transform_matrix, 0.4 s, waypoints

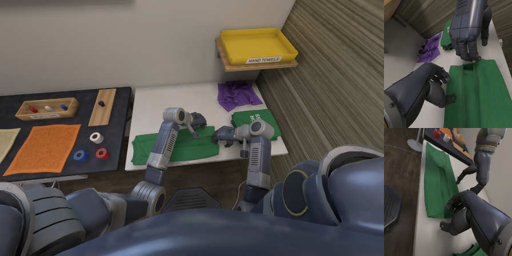R 365 -188 878, 0 0 -100, 50 86 0, 37, tips 15 21 124, 21 72 125, 4 73 125, -12 73 122, -28 75 109. L 455 -78 886, -1 0 -100, -49 87 0, 37, tips 15 -20 124, 21 -72 126, 4 -73 125, -12 -73 121, -27 -76 109. Base. Head -6 60. Camera 99 -8 1536, 50 -5 -87, -11 -99 0
right matrix: -0.864 0.504 0.002 0.365 0.504 0.864 -0.002 -0.188 -0.003 0.000 -1.000 0.878; gripper: 0.037; thumb: 0.015 0.021 0.124; index: 0.021 0.072 0.125; middle: 0.004 0.073 0.125; ring: -0.012 0.073 0.122; little: -0.028 0.075 0.109
left matrix: -0.869 -0.495 -0.007 0.455 -0.495 0.869 0.001 -0.078 0.006 0.004 -1.000 0.886; gripper: 0.037; thumb: 0.015 -0.020 0.124; index: 0.021 -0.072 0.126; middle: 0.004 -0.073 0.125; ring: -0.012 -0.073 0.121; little: -0.027 -0.076 0.109
base: 0.000 0.000 0.000
head: -0.106 1.048

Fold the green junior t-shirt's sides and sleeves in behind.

right matrix: -0.984 0.179 0.001 0.353 0.179 0.984 0.003 -0.176 -0.001 0.003 -1.000 0.859; index: 0.021 0.073 0.125
left matrix: -0.984 -0.176 0.003 0.490 -0.176 0.984 -0.001 -0.175 -0.003 -0.002 -1.000 0.859; thumb: 0.015 -0.021 0.124; index: 0.021 -0.073 0.126; middle: 0.004 -0.074 0.125
